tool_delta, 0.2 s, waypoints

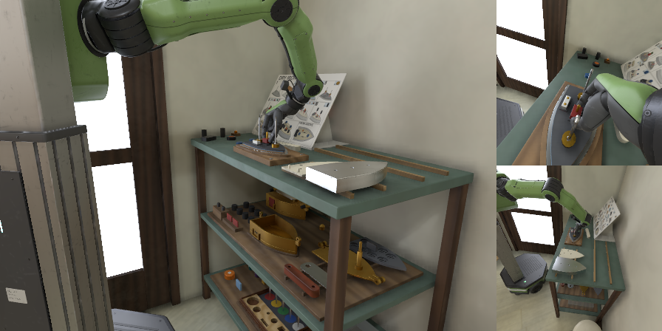R 64 191 1065, -31 94 -17, -46 0 89, 13, tips 15 27 124, 16 66 125, 6 45 63, -10 43 56. Base. Camera 1050, 0 26 97, 100 1 0

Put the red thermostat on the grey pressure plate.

R500500500500500500487t501509498i501493499m500500500r500500500 B500500500
